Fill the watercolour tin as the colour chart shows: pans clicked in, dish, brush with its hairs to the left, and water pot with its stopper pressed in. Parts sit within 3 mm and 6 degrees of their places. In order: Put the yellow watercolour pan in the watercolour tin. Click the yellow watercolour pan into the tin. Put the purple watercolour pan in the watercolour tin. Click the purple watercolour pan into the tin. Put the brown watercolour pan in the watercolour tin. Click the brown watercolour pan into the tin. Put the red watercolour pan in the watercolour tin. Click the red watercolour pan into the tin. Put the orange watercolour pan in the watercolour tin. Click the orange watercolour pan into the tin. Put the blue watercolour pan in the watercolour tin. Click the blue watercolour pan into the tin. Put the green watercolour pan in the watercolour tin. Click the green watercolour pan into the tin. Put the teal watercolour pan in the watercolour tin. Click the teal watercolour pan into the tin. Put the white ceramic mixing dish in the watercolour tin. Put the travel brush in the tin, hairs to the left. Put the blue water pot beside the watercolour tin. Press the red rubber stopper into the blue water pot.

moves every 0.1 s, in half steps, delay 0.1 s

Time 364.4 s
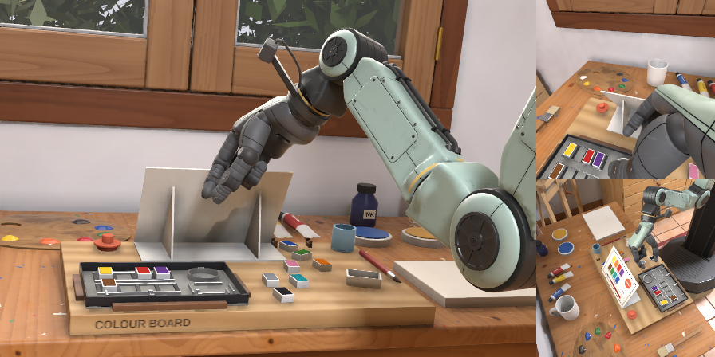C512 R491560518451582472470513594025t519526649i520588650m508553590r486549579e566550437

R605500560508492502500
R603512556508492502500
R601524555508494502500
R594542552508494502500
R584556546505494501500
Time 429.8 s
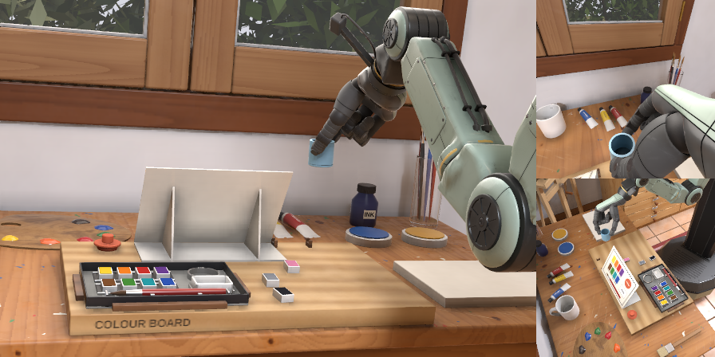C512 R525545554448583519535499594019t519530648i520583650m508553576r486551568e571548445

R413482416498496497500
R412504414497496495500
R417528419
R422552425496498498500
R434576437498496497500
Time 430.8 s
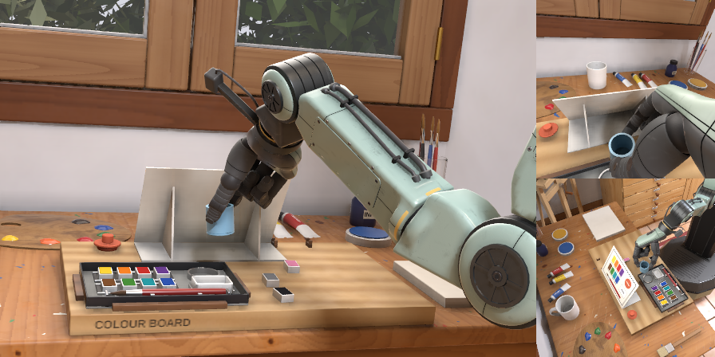C512 R490570519454588515531500595019t520530649i520583650m508554576r486551568e566553423

R483552482
R489534488
R494518494
hold
hold
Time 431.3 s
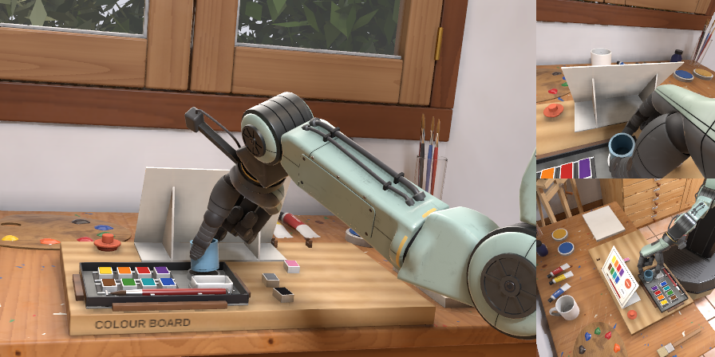C512 R486580516455588515531500595019t520530649i520583650m508554576r486551568e567554420

hold
R499508498
R499514498
R497512499
R496508500501500502500
R500508500504500507500
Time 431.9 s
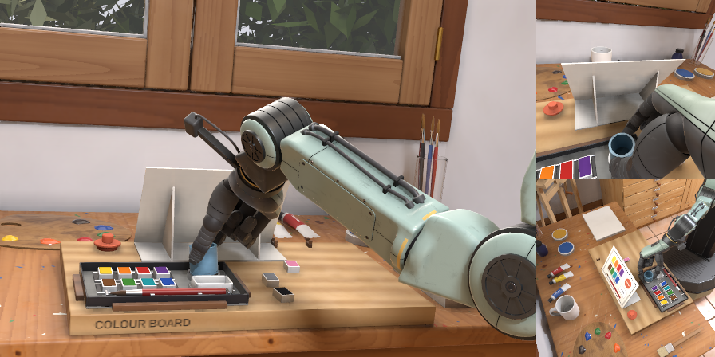C512 R486582516455588515531500595019t520530649i520583650m508554576r486551568e567554420

R507510496505500513500t501511498i501489498
R509512495504500516500t500504499i500496499
R507510496505500513500t500499500i500501500
R504506500504500507500
Rt500499500
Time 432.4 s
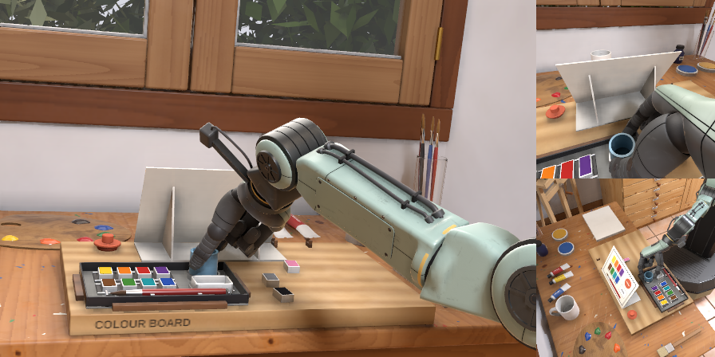C512 R487584515446582518531500595021t520529649i520584650m508554576r486551568e572556416

Ri500501500
R501502497t500497500i500503500
R501502497t500494500i500506500m500499504r500499503
Ri500504500m500499507r500498507
Rt500497500i500501500m500500507r500497508
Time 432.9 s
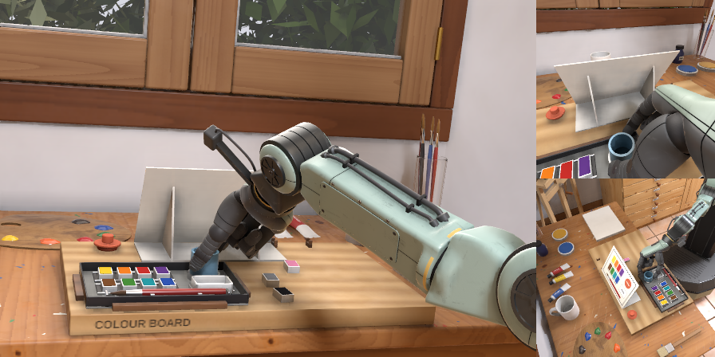C512 R487584515445581518531500595029t519524649i520590650m508553579r486550571e573556415

R498498501t500504500i499498500m500500510r500498509
R497480502499498498500t500506500i500495500
R492456502497492495500i500495500
R482438508496480484500t500504500i500495500m500500502
R474426515495470475500t500504500i500495500
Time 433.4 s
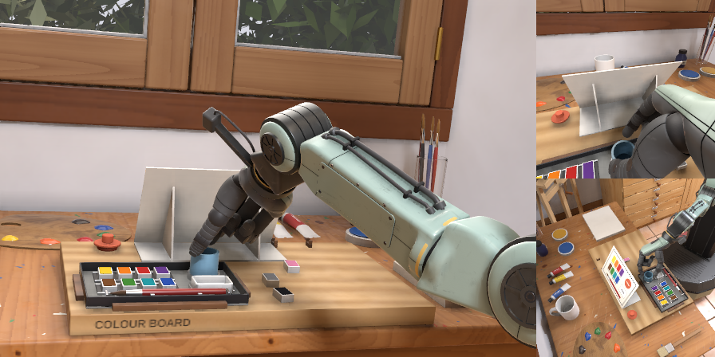C512 R486577516447584515527500596021t519528649i520585650m508553589r486548580e571555417

R469422518496462468500t500502500i500497500
R466424517496458465500t500507499i501492499m500500498r500500498
R462430517498456464500t500499500i500499500m499500500r500501500
R457438518502456464500t500505499i500495499m500500499r500500499
R451450519505458465500t500498500i500502500m500500501r500500501
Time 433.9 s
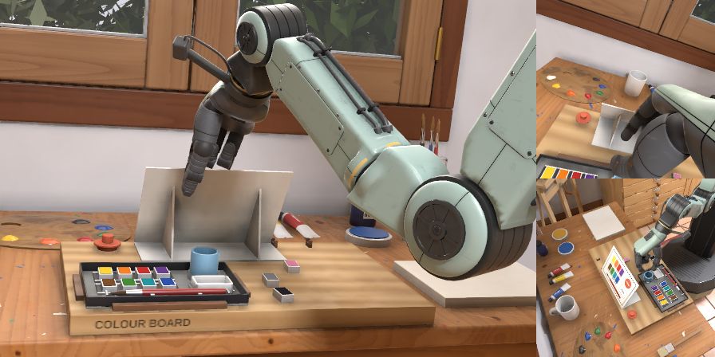C512 R477557520474596497489500599014t520533648i520579650m508552589r486549579e554547436

R445462520508458466500
R438476521512456465500
R435490523516456468500
R437506522518458471500
R439520519521458472500
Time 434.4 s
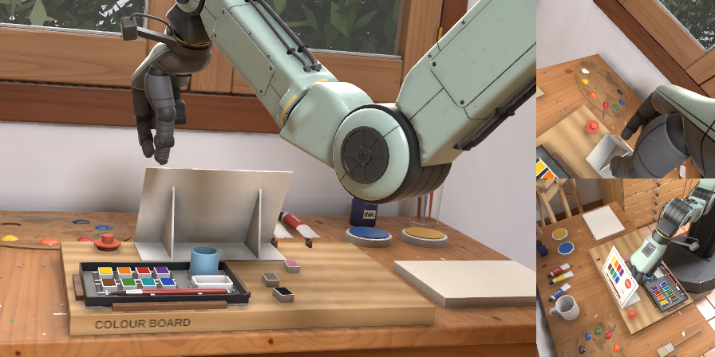C512 R463550527507600504449501586015t519532648i521581650m508553589r486548579e536533449

R444538516525456474500
R450550513526456476500
R458562510529458479500
R464570509531458482500
R469580506528460484500
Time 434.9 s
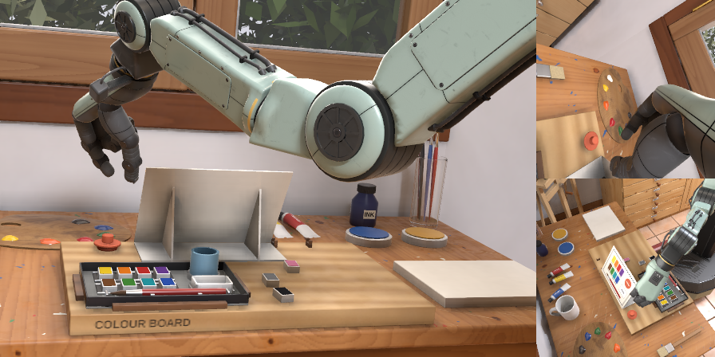C512 R450561533525591533419501558016t519532648i521581650m508553589r486548579e528528448

R472578504528462489500
R479568503524470493500
R485552502516480496500
R491528500509490500500
hold
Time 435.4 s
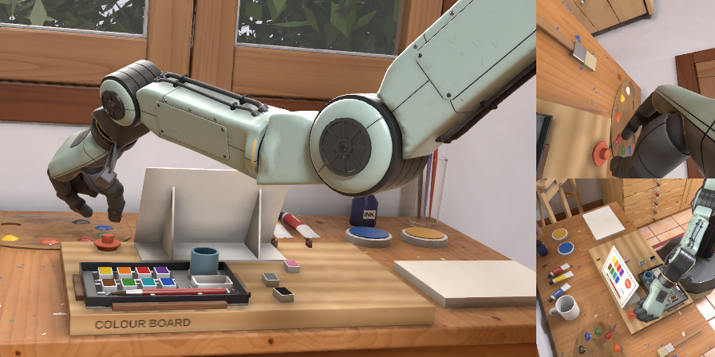C512 R443578536521579557406501534016t520532648i521581650m508553589r486548579e529531445

hold
hold
R503518510
R506532519
R508536523
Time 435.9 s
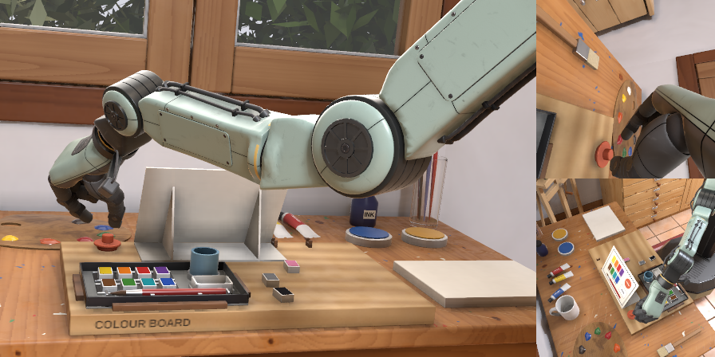C512 R444581538521579557406500534016t520532648i521581650m508553589r486548579e530531446

R506530519t500501500
R505520513t500504500i500496500
R502512508t500508500i500493500
R502508503t500510500i501490500
R500504500t500501500i500499500
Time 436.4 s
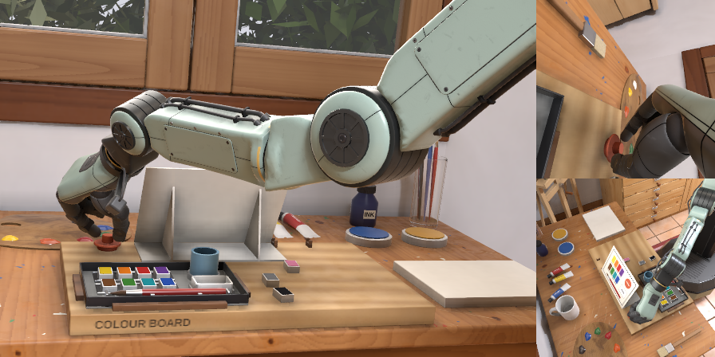C512 R445586542521579557406500534008t520537648i521576650m508552589r486548579e529529448

R499504498t501504499i501496499m500500498r500500498
Rt501508497i501492497m500500496r500500496
Rt501512497i502488497
Rm500500496r500500496
R499498498m500500496r500500497
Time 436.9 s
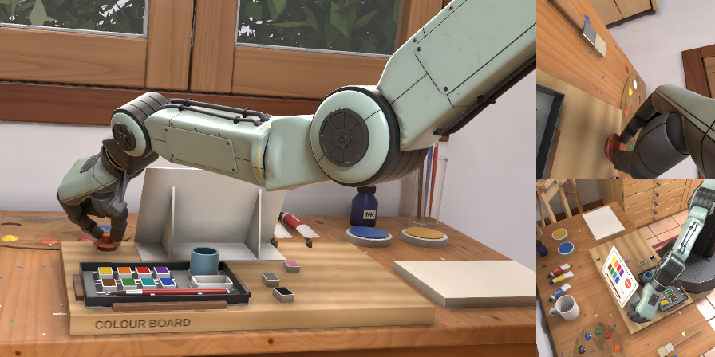C512 R445586542521579557406500534003t520541648i522572649m508553586r486548576e529529448

R504482495m500500496r500500497
R509464492500498500500t501511497i501489497m500500496r500501497
R519448485m500500496r500501497
R529436479500496500500
R542444469500496500500m500500497r500501497
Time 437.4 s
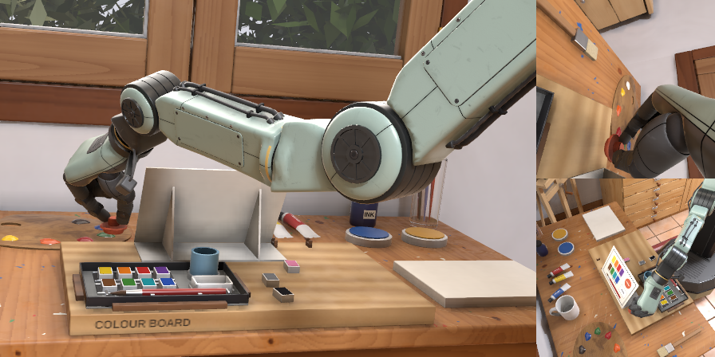C512 R449577539519579558405500532002t520541648i521572650m508553579r486549571e533532446

R556458461500496500500
R566470455499496498500m500501497r500501498
R576482447501494497500
R585494442502494499500
R585506442499494498500
